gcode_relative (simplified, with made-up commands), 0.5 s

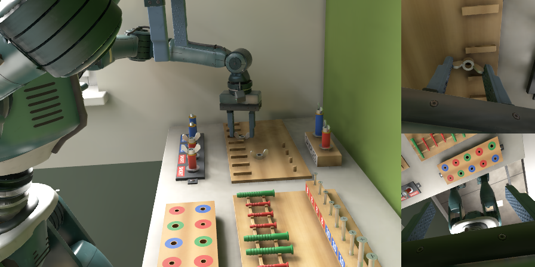R 349 -50 1229, 0 0 -100, 0 -100 0, 110. L 392 487 881, 0 0 -100, -99 13 0, 47. Base. Camera 512 -681 1333, -19 92 -36, 98 18 -7

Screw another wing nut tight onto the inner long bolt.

T2 G91 G1 X-6.3 Y-2.6 Z26.1 A0.0 B0.0 C3.0 S36.5
